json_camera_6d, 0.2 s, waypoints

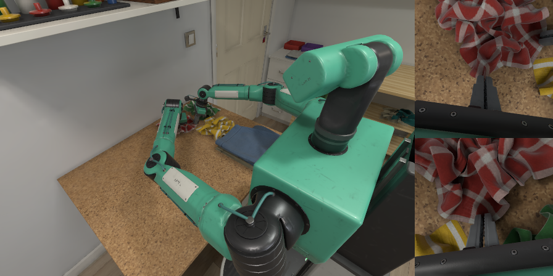R -74 -102 1272, -29 77 57, -21 -63 75, 4. L -168 -46 1143, -3 50 87, 97 -20 15, 2. Base. Camera 1555, -4 -75 -66
{"right": {"position": [-0.074, -0.102, 1.272], "rotation": [-0.933, -0.101, -0.346, -0.208, -0.634, 0.745], "gripper": 0.004}, "left": {"position": [-0.168, -0.046, 1.143], "rotation": [-0.244, -0.844, 0.478, 0.969, -0.197, 0.148], "gripper": 0.002}, "base": [0.000, 0.000, 0.000]}

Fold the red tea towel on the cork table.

{"right": {"position": [-0.074, -0.098, 1.277], "rotation": [-0.935, -0.096, -0.343, -0.207, -0.635, 0.744], "gripper": 0.006}, "left": {"position": [-0.168, -0.046, 1.144], "rotation": [-0.245, -0.843, 0.478, 0.969, -0.198, 0.147], "gripper": 0.001}, "base": [0.000, 0.000, 0.000]}
